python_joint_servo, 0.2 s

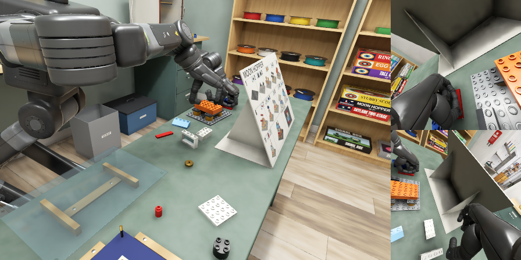R joints 107 42 -95 114 62 -71 67, 531 -101 897, 1 -1 -100, 98 20 1, 24, tips 17 19 106, 16 74 108, 6 43 74, -10 40 66, -22 39 59. L joints 80 43 -79 82 61 -51 26, 647 222 761, 0 0 -100, -95 31 -1, 0, tips 17 -39 105, 20 -50 106, 6 -44 67, -10 -41 60, -21 -40 54. Torso joints 190. Base. Camera 492 -760 1173, 1 87 -49, 100 3 8
right.servo_j([1.868, 0.725, -1.651, 1.989, 1.076, -1.242, 1.167])
right.gripper.move(0.024)
right.move_thumb(0.017, 0.019, 0.106)
right.move_index(0.016, 0.074, 0.108)
right.move_middle(0.006, 0.043, 0.074)
right.move_ring(-0.010, 0.040, 0.066)
right.move_little(-0.022, 0.039, 0.059)
left.servo_j([1.398, 0.752, -1.384, 1.430, 1.063, -0.895, 0.457])
left.gripper.move(0.000)
left.move_thumb(0.017, -0.039, 0.105)
left.move_index(0.020, -0.050, 0.106)
left.move_middle(0.006, -0.044, 0.067)
left.move_ring(-0.010, -0.041, 0.060)
left.move_little(-0.021, -0.040, 0.054)
torso.move(0.190)
base.move(0.000, 0.000, 0.000)

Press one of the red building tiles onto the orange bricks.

right.servo_j([1.870, 0.724, -1.650, 1.987, 1.078, -1.242, 1.165])
right.move_thumb(0.016, 0.019, 0.107)
right.move_index(0.016, 0.075, 0.108)
right.move_middle(0.006, 0.043, 0.073)
right.move_ring(-0.010, 0.041, 0.066)
right.move_little(-0.021, 0.039, 0.058)
left.servo_j([1.406, 0.687, -1.381, 1.319, 1.093, -0.885, 0.398])
left.move_thumb(0.018, -0.044, 0.104)
left.move_index(0.020, -0.048, 0.105)
left.move_middle(0.006, -0.045, 0.065)
left.move_ring(-0.010, -0.042, 0.058)
left.move_little(-0.021, -0.041, 0.052)
